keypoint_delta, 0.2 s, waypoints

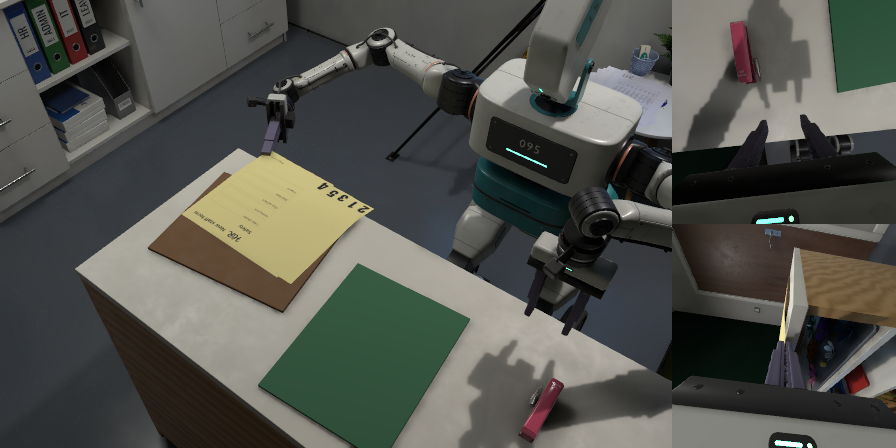R -190 1025 1212, -14 1 -99, 0 100 1, 2. L 372 948 654, -5 100 -6, -81 0 59, 60. Base. Camera 1026, -1 73 69, 100 1 0

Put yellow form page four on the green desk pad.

R500443487499559502501549510 L501501501499499498498499498 B500500500
